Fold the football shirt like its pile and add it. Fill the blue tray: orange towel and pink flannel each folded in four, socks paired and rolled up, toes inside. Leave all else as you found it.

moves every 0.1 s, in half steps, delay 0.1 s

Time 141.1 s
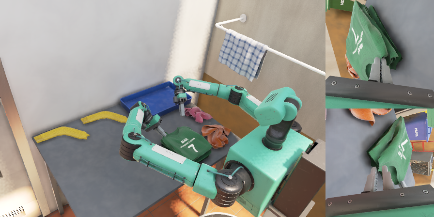C538 R552756555515564425513423437012e633717567 L525760515573565478438576519003e485703436

hold
hold
hold
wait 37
L505500499
L509502500
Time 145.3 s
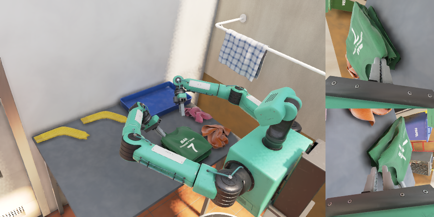C538 R552756555515564425513423437012e633717567 L524760515573564478438577519003e485703436

L511502501
L509502500
hold
hold
hold
L501498498500500500510
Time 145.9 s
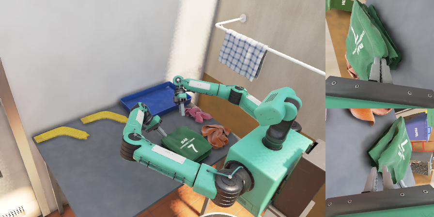C538 R552756555515564425513423437012e633717567 L526761516573564478438577519003e485703437

hold
hold
hold
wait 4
L492498502
L478494506
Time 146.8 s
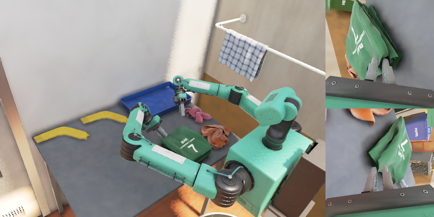C538 R552756555515564425513423437012e633717567 L526761516573564478438577519013e485703437

L467490509
L462484506
L460474502
L460466498
L463464493
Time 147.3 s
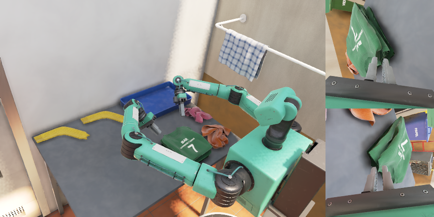C538 R552756555515564425513423437012e633717567 L515756518573564478439577519013e486702438

L465464489501502503500
L470470483507504508500e497474494
L475478479514506512500
L477482475518510517500
L477482475520512518500
